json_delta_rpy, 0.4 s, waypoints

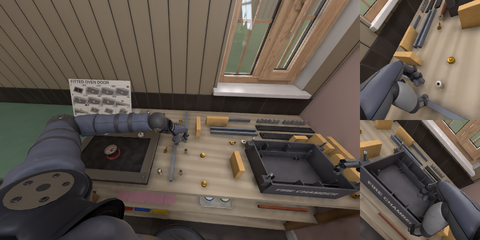R 508 -401 185, 0 0 -100, 82 57 0, 63, tips 15 8 124, 23 86 126, 6 86 125, -10 40 66, -21 39 60. L 479 208 90, 0 0 -100, -92 39 0, 25, tips 16 -27 123, 23 -67 124, 6 -68 124, -10 -40 65, -21 -39 59. Base. Head 26 42. Camera 125 37 598, 67 33 -67, 44 -90 0

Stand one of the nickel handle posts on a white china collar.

{"right": {"position": {"x": -0.1, "y": 0.0, "z": 0.0}, "thumb": {"thumb_x": 0.1, "thumb_y": -0.4, "thumb_z": 0.0}, "middle": {"middle_x": 0.0, "middle_y": 0.2, "middle_z": 0.0}, "ring": {"ring_x": -0.1, "ring_y": -0.1, "ring_z": 0.0}, "little": {"little_x": 0.3, "little_y": 0.1, "little_z": 0.0}}, "left": {"position": {"x": 1.9, "y": -31.5, "z": -29.8}, "rotation": {"roll": 0.0, "pitch": 0.1, "yaw": -1.7}, "grip": 0.35, "thumb": {"thumb_x": -1.2, "thumb_y": 5.6, "thumb_z": 0.9}, "index": {"index_x": 0.1, "index_y": -4.0, "index_z": 0.8}, "middle": {"middle_x": 0.0, "middle_y": -2.1, "middle_z": 0.5}, "ring": {"ring_x": 0.4, "ring_y": 0.0, "ring_z": 0.2}, "little": {"little_x": 0.1, "little_y": 0.0, "little_z": 1.3}}}
